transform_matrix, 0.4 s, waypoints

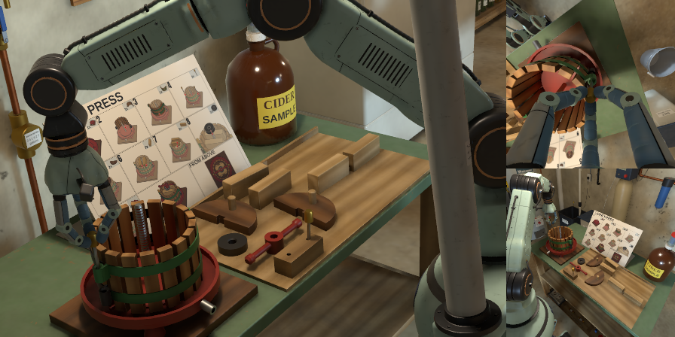R 438 401 210, -5 -2 -100, 85 52 -5, 11, tips 0 -14 147, 12 7 146, -12 7 147. Base. Camera -475 1050 865, 58 -67 -46, -78 -62 -8
matrix: -0.521 0.852 -0.052 0.438 0.854 0.520 -0.018 0.401 0.012 -0.054 -0.998 0.210; gripper: 0.011; thumb: 0.000 -0.014 0.147; index: 0.012 0.007 0.146; middle: -0.012 0.007 0.147
base: 0.000 0.000 0.000

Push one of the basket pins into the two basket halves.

matrix: -0.521 0.852 -0.052 0.438 0.854 0.520 -0.018 0.400 0.012 -0.054 -0.998 0.198; gripper: 0.000; thumb: 0.000 -0.007 0.144; index: 0.004 0.002 0.142; middle: -0.004 0.001 0.142
